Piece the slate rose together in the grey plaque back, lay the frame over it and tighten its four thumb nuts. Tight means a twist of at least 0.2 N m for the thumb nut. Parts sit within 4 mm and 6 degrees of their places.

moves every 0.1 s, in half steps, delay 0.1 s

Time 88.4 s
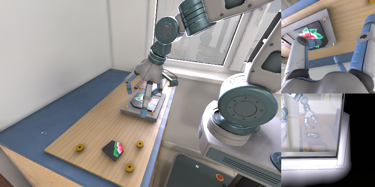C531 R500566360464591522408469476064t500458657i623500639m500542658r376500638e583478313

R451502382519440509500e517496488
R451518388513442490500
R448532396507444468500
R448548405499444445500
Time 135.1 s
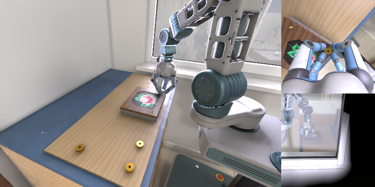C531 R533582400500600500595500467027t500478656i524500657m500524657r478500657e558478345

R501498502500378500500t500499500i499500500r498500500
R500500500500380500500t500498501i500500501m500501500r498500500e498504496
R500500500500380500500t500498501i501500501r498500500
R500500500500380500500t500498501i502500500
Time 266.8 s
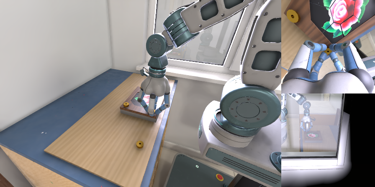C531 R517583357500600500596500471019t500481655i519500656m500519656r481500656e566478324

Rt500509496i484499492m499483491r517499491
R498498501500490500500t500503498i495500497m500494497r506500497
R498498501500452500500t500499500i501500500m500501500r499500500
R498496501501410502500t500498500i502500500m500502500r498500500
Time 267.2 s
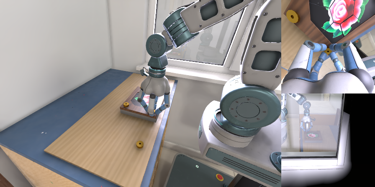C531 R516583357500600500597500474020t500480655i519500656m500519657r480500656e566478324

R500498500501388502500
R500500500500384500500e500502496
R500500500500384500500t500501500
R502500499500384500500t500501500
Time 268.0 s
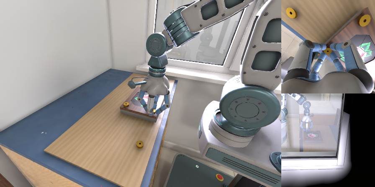C531 R516583357500600500514500599024t500479656i521500656m500522656r478500657e567478323

R500500500500384500500
R500500500500392500500
R500500500500432500500
R500500500500474500500t500501499
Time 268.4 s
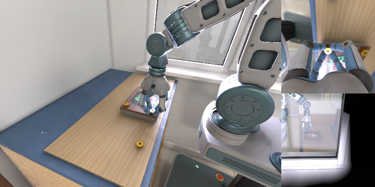C531 R516583357500600500445500584024t500479656i521500656m500522656r478500656e567478324

R500500500
hold
Rt500495502i498500501m500498501r503500501
R501500502500502500500
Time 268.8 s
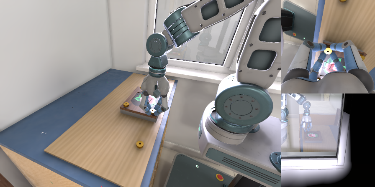C531 R516583357500600500436500577024t500479655i521500656m500521656r478500656e567478324

R501500502500504500500i497500501m500497501r500500501
R500502500500504500500t500504499i494500497m500494497r507500497
R500502500500504500500t500511495i484500491m500485491r516500491
R500502500500504500500t500516492i477500486m500478486r524500486
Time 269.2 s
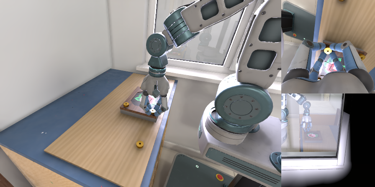C531 R516583357500600500438500578023t500477656i520500657m500519657r480500657e567478324

R500500500500508500500t500510495i481500489m500482490r519500489
R500498500500520500500i481500489m500482490r520500489
R500498500500534500500t500511495i479500487m500480488r522500487
R500500500500542500500
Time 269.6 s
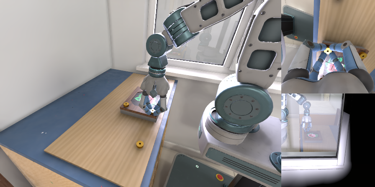C531 R516583357500600500446500584019t500479655i519500656m500518656r481500656e567478324

R500500500500546500500
R502500499500546500500i479500488m500481489
R501500497500544500500
R501500497500544500500
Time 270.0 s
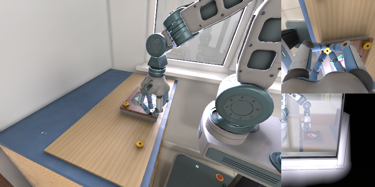C531 R516583357500600500479500598019t500479656i518500655m500517655r480500656e567478324

R501500497497546499500
R501500497498546501500
R502500499500544500500
R501500497500544500500
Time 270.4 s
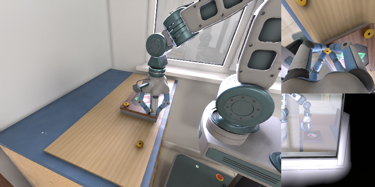C531 R516583357500600500511500599020t500478656i518500655m500517655r480500657e567478324

R501500497500544500500i481500489m500482490r523500486
R500500496500534500500
R498500496500522500500
R499502498498516501500
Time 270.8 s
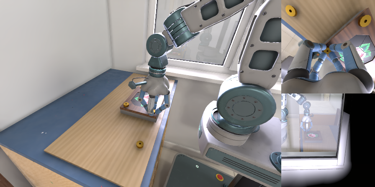C531 R516583357500600500535500594019t500479655i518500655m500517655r480500656e567478324

R499502498498514501500
R499500498500514500500
R499500498500516500500
R499502498500528500500
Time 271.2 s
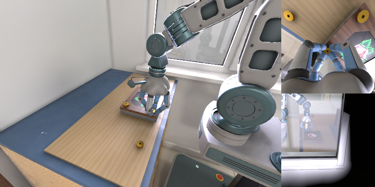C531 R516583357500600500545500590019t500479655i518500655m500517655r481500656e567478324

R499502498500536500500
R497502499500532500500
R497502499500522500500
R497500499500518500500
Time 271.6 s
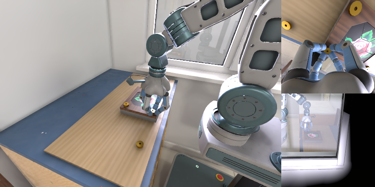C531 R517583357500600500562500578020t500479655i518500655m500517655r480500656e566478324

R497500497500516500500
R497502497500516500500t500513493m499483491
R497502497500516500500
R497500497498526501500
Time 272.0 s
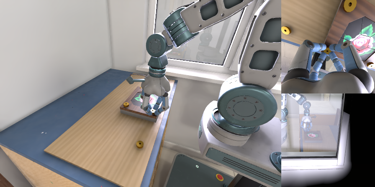C531 R517583357501600500571500571019t500479655i518500655m500517655r480500656e566478324

R497500499499538503500
R497502499501544502500i480499490m499481490r523499487
R497502499500544500500
R498502501500544500500t500511495m499480488
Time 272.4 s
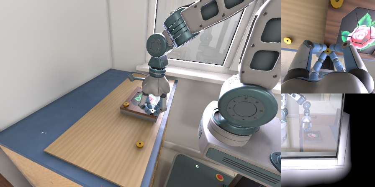C531 R517583357500600500586500551019t500480654i519500656m500518656r481500656e567478324

R498502501500544500500
R498502501500534500500
R498502501500522500500
R498502501500518500500
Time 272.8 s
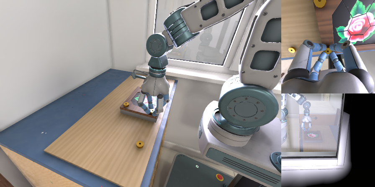C531 R517583357500600500597500526019t500480654i519500656m500519656r480500656e566478324

R498502501500516500500
R498502501500516500500t500511495i479500488m499480489
R498502501500518500500
R498502501500526500500
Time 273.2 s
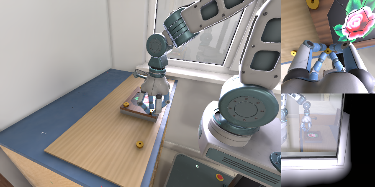C531 R517583357500600500599500514019t500480654i519500656m500518656r481500656e566478324

R498502501500536500500m499480488
R498502501500542500500m499480488
R498502501500544500500m499480488
R498502501500546500500m499480488
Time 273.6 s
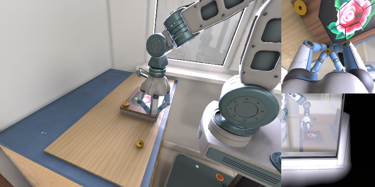C531 R517583357500600500599500486019t500480654i519500656m500519656r481500656e566478324

R498502501500544500500m499479488
R496502502500528500500i479501488m499480489r523501487
Ri479501488m499480489r523501487
Ri479501488m499480489r523501487
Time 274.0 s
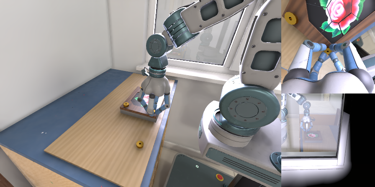C531 R517583357500600499594500466019t500480655i519500656m500518656r481500656e566478324

Ri479501488m499480489r523501487
Rt500508496i484501491m499485492r518501490
R498500501t500503499i494500498m500495498r506500498
R498498501501490502500t500499500i501500500m500501500r499500500
R499498503500448500500t500498500i502500500m500502500r498500500
R499498503500406500500
